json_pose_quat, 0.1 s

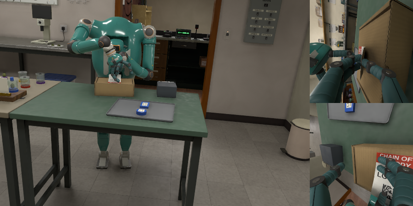R 556 51 940, 3 52 -85, 2 -85 -52, 77, tips 0 -48 145, 12 47 147, -12 45 147. L 479 -8 929, 91 -22 -35, -36 0 -93, 0, tips 0 8 145, 12 -5 147, -12 -6 147. Base. Camera 2216 6 1334, -94 14 -32, 12 99 7
{"right": {"position": [0.556, 0.051, 0.940], "rotation": [0.273, -0.962, -0.005, -0.018], "gripper": 0.077, "thumb": [0.000, -0.048, 0.145], "index": [0.012, 0.047, 0.147], "middle": [-0.012, 0.045, 0.147]}, "left": {"position": [0.479, -0.008, 0.929], "rotation": [0.335, -0.536, 0.622, -0.462], "gripper": 0.000, "thumb": [0.000, 0.008, 0.145], "index": [0.012, -0.005, 0.147], "middle": [-0.012, -0.006, 0.147]}, "base": [0.000, 0.000, 0.000]}

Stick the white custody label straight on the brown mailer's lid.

{"right": {"position": [0.553, 0.046, 0.946], "rotation": [0.273, -0.962, -0.006, -0.016], "gripper": 0.078, "middle": [-0.012, 0.047, 0.147]}, "left": {"position": [0.479, -0.009, 0.929], "rotation": [0.335, -0.535, 0.623, -0.462], "thumb": [0.000, 0.004, 0.144], "index": [0.012, 0.000, 0.145], "middle": [-0.012, -0.005, 0.146]}}
